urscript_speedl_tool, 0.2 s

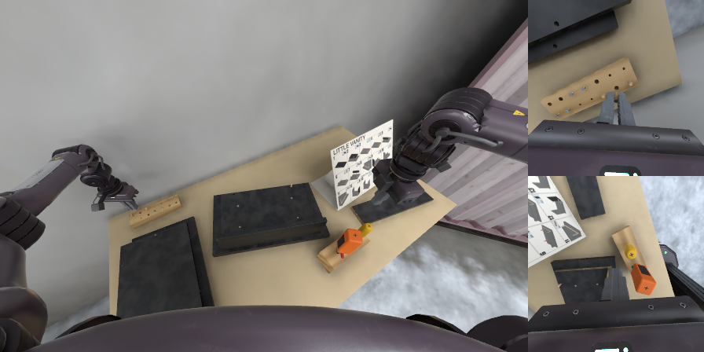R 336 447 280, 0 100 0, 17 0 -98, 0. L -550 649 375, 0 100 0, -100 0 -1, 6. Base. Head 0 50. Camera 1501, 0 77 64, 100 0 0

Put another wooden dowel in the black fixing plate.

speedl(in_tool([0.145, 0.058, 0.085, 0.00, 0.00, 0.00]), a=5) # right
rq_move(254) # right
speedl(in_tool([0.000, 0.001, -0.008, 0.00, 0.00, 0.00]), a=5) # left
rq_move(255) # left
set_base([0.000, 0.000, 0.00])
set_head([0.00, 0.00])
